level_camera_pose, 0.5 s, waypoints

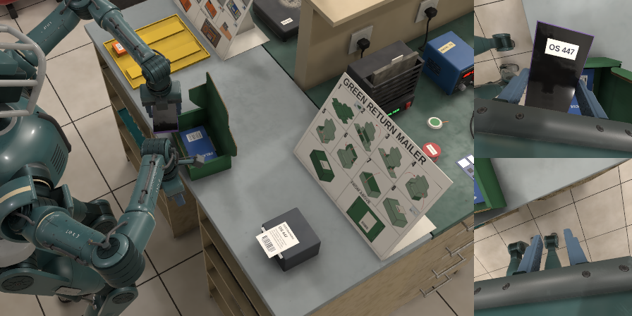R -172 1287 797, 13 99 4, 38 -1 -92, 35. L -229 1304 1094, -1 99 14, 99 0 12, 72. Base. Camera 2278, -1 82 58, 100 1 0
R457822449513599504538499408035 L443826524499599514599500512072 B500500500

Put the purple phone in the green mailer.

R457822449513599505538499408035 L467830510496599513593499538069
